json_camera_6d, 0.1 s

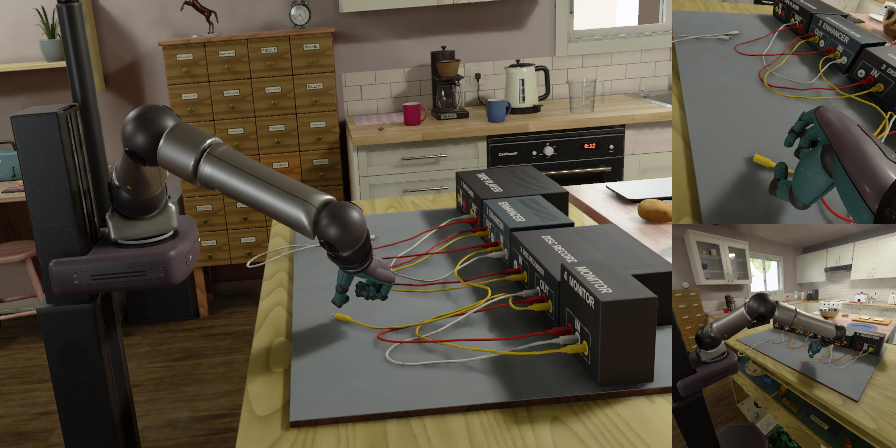R 27 135 1292, -23 81 54, 69 -26 68, 11, tips 17 29 106, 18 66 108, 7 44 74, -10 40 66, -21 39 59. Base. Camera 547, -8 -96 -28
{"arm": {"position": [0.027, 0.135, 1.292], "rotation": [-0.687, -0.533, 0.494, 0.688, -0.257, 0.679], "gripper": 0.011, "thumb": [0.017, 0.029, 0.106], "index": [0.018, 0.066, 0.108], "middle": [0.007, 0.044, 0.074], "ring": [-0.010, 0.040, 0.066], "little": [-0.021, 0.039, 0.059]}, "base": [0.000, 0.000, 0.000]}

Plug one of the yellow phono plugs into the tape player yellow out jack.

{"arm": {"position": [0.026, 0.139, 1.295], "rotation": [-0.687, -0.533, 0.493, 0.688, -0.258, 0.679], "gripper": 0.011, "thumb": [0.017, 0.029, 0.106], "index": [0.018, 0.066, 0.108], "middle": [0.007, 0.044, 0.074], "ring": [-0.010, 0.039, 0.066], "little": [-0.021, 0.039, 0.059]}, "base": [0.000, 0.000, 0.000]}
